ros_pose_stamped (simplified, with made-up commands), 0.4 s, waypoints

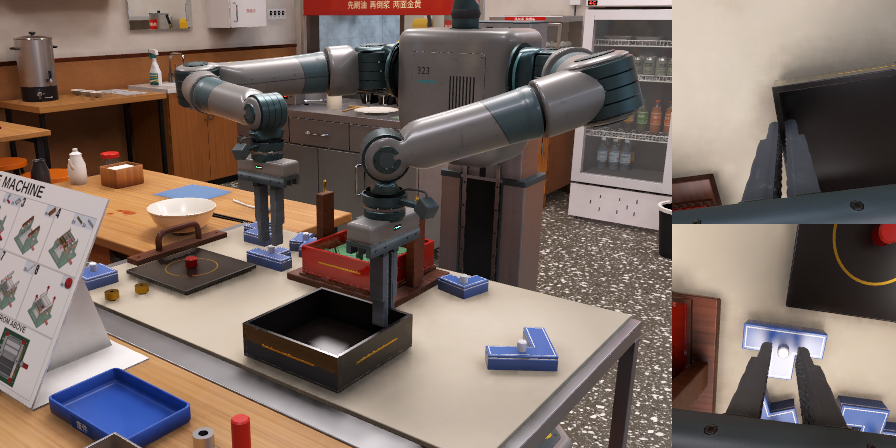R 528 -169 67, 0 0 -100, 0 -100 0, 27. L 680 225 52, 0 0 -100, 100 0 0, 6. Base. Camera 1533 827 517, -74 -61 -29, -63 78 -1
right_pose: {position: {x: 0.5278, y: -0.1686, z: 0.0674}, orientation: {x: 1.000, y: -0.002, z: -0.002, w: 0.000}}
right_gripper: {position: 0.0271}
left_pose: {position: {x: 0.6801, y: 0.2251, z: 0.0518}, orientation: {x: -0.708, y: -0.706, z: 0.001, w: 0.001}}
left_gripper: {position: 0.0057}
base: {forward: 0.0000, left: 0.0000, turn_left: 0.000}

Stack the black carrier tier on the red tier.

right_pose: {position: {x: 0.5278, y: -0.1698, z: 0.0703}, orientation: {x: 1.000, y: -0.002, z: -0.002, w: 0.000}}
left_pose: {position: {x: 0.6721, y: 0.2206, z: 0.1075}, orientation: {x: -0.734, y: -0.679, z: -0.001, w: -0.004}}
left_gripper: {position: 0.0002}
